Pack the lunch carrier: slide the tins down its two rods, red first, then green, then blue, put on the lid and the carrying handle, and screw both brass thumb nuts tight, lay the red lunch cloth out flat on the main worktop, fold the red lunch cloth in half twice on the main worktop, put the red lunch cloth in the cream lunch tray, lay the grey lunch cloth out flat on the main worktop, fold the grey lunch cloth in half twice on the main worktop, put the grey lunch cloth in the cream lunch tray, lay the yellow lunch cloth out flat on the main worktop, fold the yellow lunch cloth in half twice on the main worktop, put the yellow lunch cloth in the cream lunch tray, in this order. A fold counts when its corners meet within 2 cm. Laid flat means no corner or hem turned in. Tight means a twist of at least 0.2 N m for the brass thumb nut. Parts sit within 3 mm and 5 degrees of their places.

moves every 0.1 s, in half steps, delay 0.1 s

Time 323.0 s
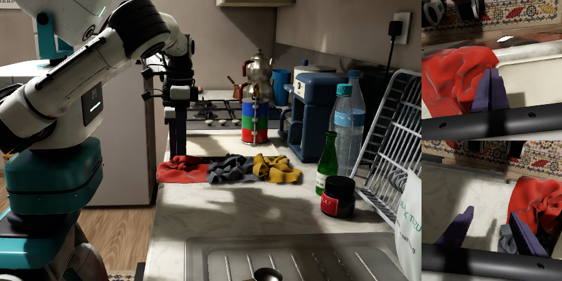C518 R481589493500600500494500600070e470510420 L470613549500600500494500600002e432532612

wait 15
L500512500
hold
hold
hold
hold
hold
hold
hold
hold
L500508500
L500502497
L499492494
L500480490
L502470491
L502468491
L503470490
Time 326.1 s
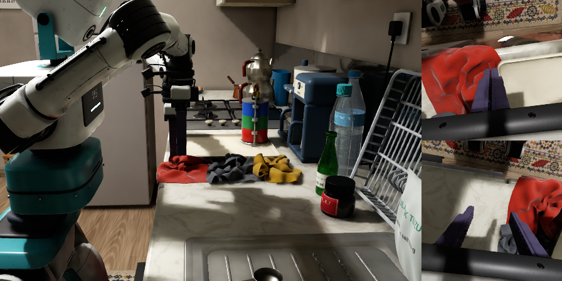C518 R481589493500600500494500600070e470510420 L470610547500600500494500600002e433530611

L505470491
L506470489
L506470489
L506470489e503476487
L504470488e502478488
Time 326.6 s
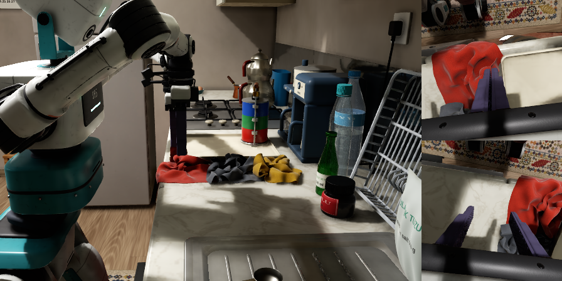C518 R481589493500600500494500600070e470510420 L471601544500600500494500600002e434526609

L504470488
L505470491
L505472491
L505474491
L503480493
